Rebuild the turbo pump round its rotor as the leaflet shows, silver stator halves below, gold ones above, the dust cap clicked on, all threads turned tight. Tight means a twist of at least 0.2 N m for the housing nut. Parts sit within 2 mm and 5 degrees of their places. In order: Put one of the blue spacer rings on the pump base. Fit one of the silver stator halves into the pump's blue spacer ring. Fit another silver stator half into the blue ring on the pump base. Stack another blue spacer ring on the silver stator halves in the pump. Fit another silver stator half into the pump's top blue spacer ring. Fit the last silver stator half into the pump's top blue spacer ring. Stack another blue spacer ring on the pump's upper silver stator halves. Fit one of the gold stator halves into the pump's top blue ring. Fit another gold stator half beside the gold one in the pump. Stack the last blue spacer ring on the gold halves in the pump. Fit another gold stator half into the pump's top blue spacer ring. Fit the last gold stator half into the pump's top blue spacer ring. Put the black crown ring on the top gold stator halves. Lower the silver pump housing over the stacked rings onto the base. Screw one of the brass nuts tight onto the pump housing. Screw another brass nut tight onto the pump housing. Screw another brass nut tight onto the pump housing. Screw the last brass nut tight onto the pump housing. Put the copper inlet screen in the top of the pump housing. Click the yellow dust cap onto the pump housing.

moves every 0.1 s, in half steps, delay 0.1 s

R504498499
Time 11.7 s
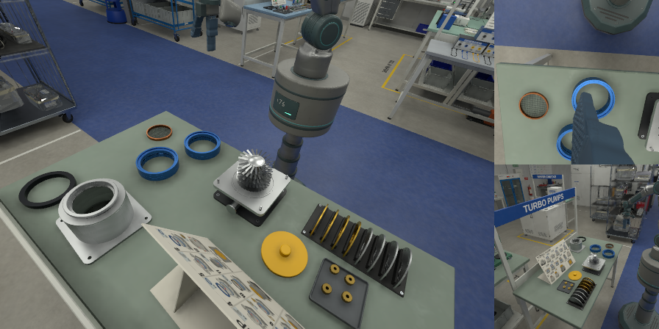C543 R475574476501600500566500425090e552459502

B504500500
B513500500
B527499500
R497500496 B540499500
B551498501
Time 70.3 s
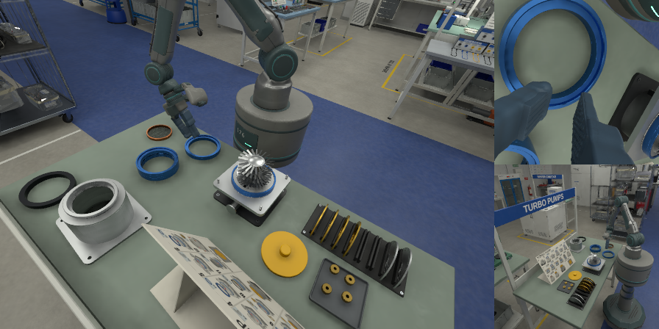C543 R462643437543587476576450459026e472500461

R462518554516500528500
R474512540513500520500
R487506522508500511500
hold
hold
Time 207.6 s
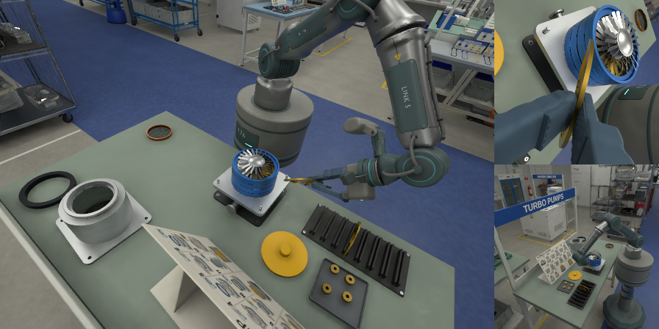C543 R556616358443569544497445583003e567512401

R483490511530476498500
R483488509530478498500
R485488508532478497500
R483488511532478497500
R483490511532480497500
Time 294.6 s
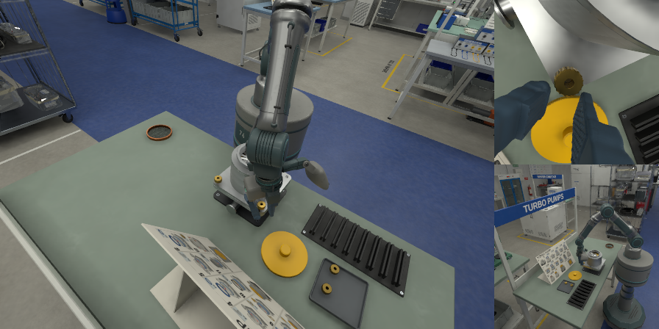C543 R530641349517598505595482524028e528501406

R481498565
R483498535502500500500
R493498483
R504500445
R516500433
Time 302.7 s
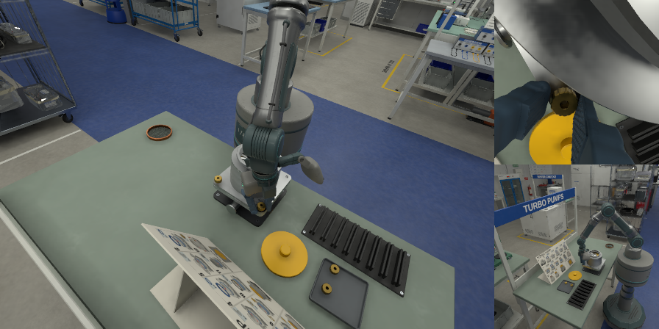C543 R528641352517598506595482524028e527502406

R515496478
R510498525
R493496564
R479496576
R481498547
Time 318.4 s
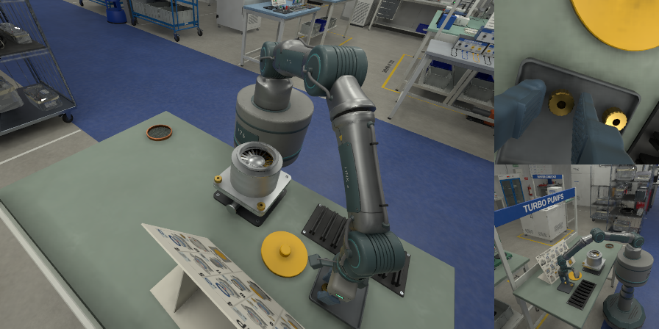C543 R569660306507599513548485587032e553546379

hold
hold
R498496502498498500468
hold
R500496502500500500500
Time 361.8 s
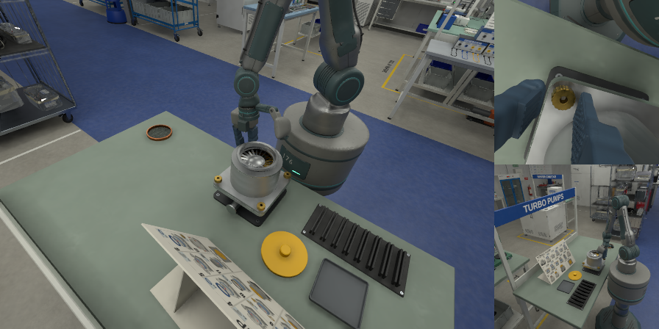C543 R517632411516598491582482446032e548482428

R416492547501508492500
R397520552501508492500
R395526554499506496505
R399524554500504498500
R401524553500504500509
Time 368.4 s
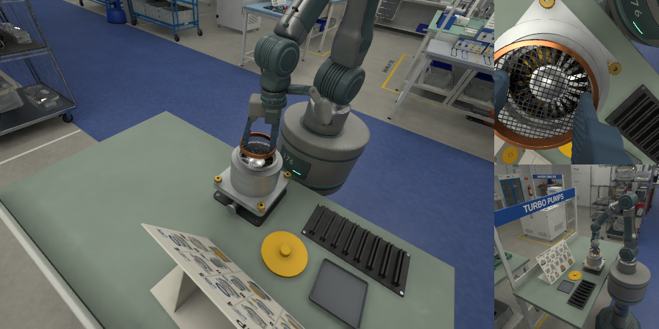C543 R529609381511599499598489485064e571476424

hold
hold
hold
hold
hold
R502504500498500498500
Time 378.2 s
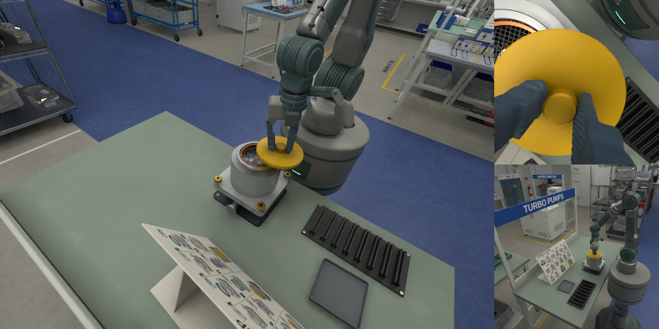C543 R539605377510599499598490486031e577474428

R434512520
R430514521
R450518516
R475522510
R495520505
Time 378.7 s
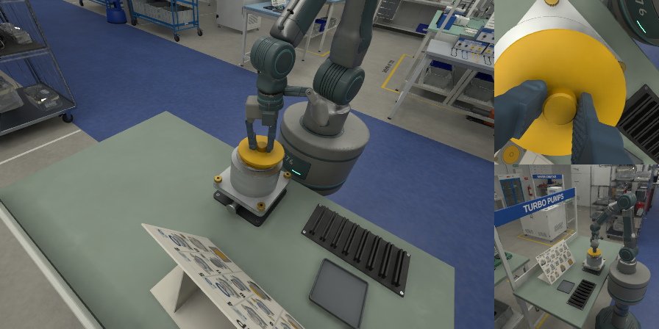C543 R525610381511599499598489486031e568476423

R500516502
R502512502
R500510500
R502506502
hold
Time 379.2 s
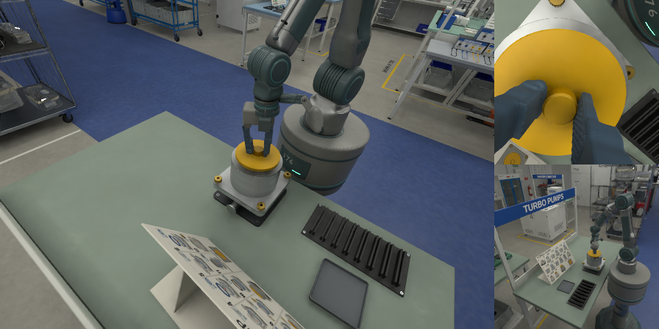C543 R524613381511599499598489486031e566477421

hold
R502508502
R502514502
R502518502
R502520502
hold
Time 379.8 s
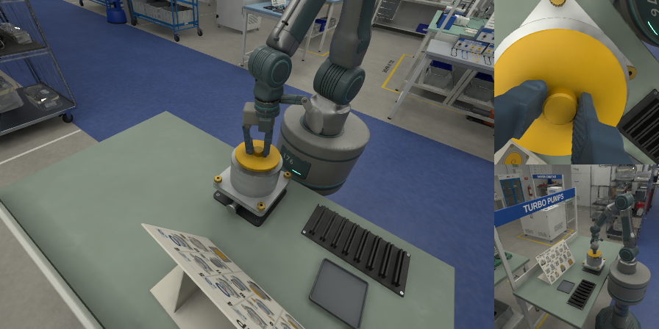C543 R524614381509600499599491486031e566477421

R502520502
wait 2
R502512502
R502506502
R502500502
R502494502
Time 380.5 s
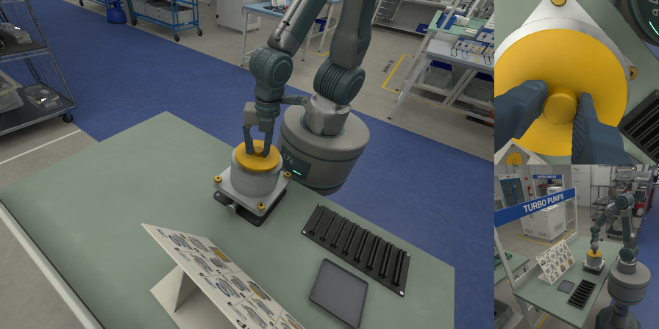C543 R524614381509600499599491486030e566477421

R502492502
hold
hold
R502496502499500496513
R502494502
R504480501
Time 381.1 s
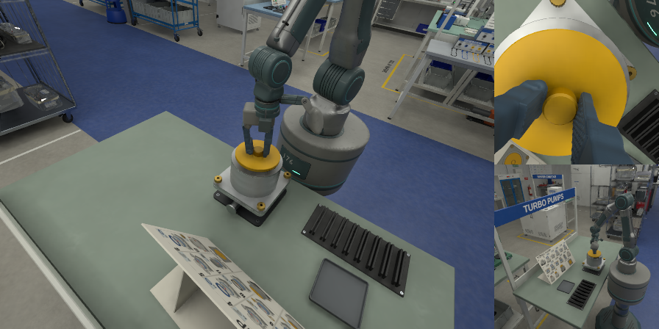C543 R524614381510600499598490486033e566477421

R507462503498500498514
R511438506
R514420512500500500511
R514410514
R514410514502500500505
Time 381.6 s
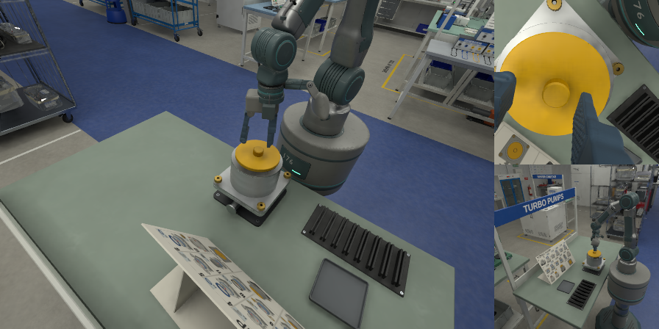C543 R526600383510599498598490486065e578474431

R510426513
R507448509
R505472505
hold
hold
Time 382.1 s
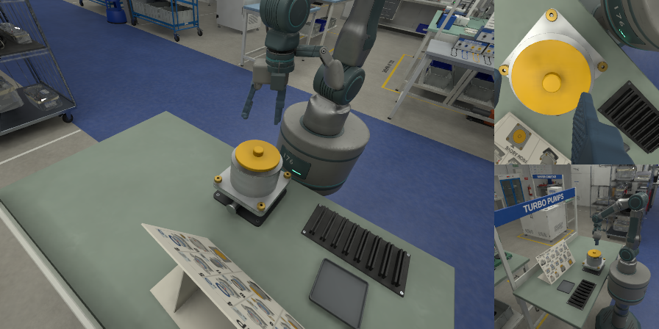C543 R528586385510599499598490486070e585474437

hold
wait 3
R502500502
hold
hold
hold
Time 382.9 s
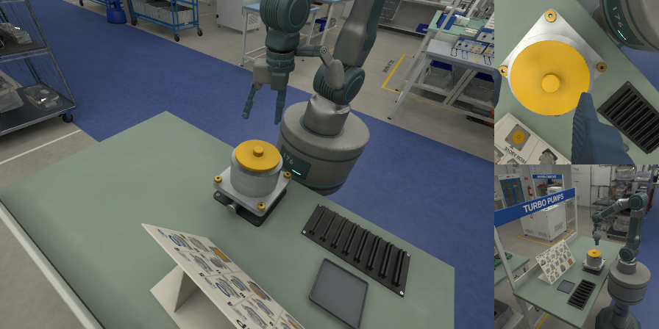C543 R528586385511599499598489486070e585474437

hold
hold
hold
hold
hold
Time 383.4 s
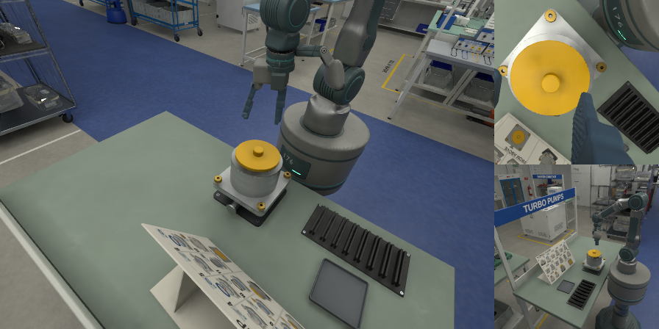C543 R528586385511599499598489486070e585474437

hold
hold
hold
hold
hold
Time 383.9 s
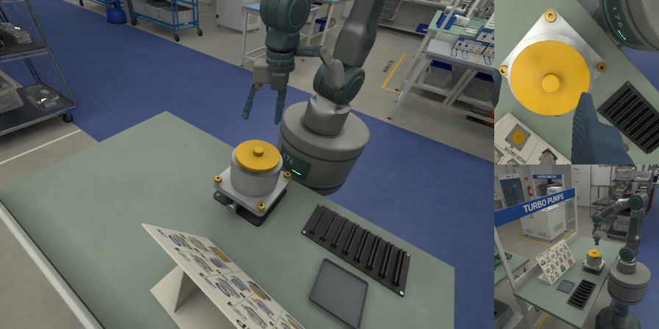C543 R528586385511599499598489486070e585474437

done
